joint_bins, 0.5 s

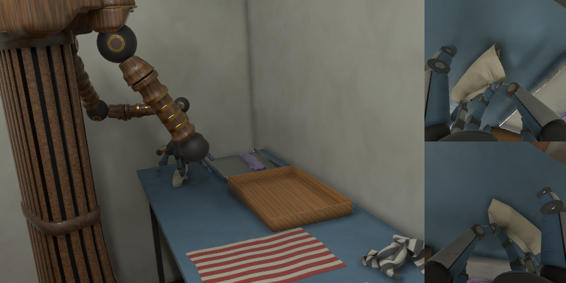R joints 30 30 -92 103 27 -94 23, 496 83 56, 9 8 -99, 71 69 12, 0, tips 0 -2 178, 118 0 176, 0 18 177, -130 0 170. L joints 55 43 -92 95 50 -91 -93, 610 194 65, -6 -12 -99, 68 73 -13, 0, tips 0 2 178, 116 0 177, 0 -16 177, -124 0 174. Torso joints 512. Base. Camera -579 -1548 725, 59 76 -26, 77 -63 -8

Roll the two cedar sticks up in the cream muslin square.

132 125 126 119 126 137 125 0 128 128 128 128 128 128 128 128 128 128 128 128 123 124 127 113 124 143 119 0 128 128 128 128 128 128 128 128 128 128 128 128 128 128 128 128
